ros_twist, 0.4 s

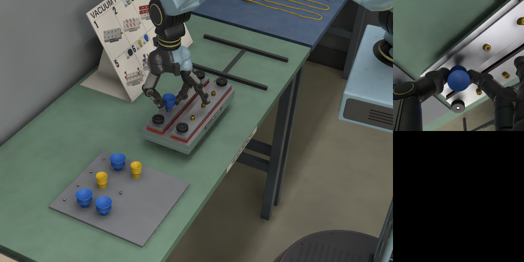R 636 135 116, -1 -2 -100, -74 -67 2, 24, tips 0 -25 175, 30 99 174, 0 22 177, -30 99 175. Base. Camera 105 1472 1144, 25 -75 -62, -93 -35 5

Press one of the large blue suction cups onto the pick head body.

twist: {linear: {x: 0.002, y: -0.002, z: -0.022}, angular: {x: 0.00, y: 0.00, z: 0.00}}
gripper: {position: 0.010}
thumb: {thumb_x: 0.000, thumb_y: 0.000, thumb_z: 0.000}
index: {index_x: 0.000, index_y: -0.007, index_z: 0.002}
middle: {middle_x: 0.000, middle_y: 0.000, middle_z: 0.000}
ring: {ring_x: 0.000, ring_y: -0.013, ring_z: 0.004}
cmd_vel: {linear: {x: 0.000, y: 0.000}, angular: {z: 0.000}}
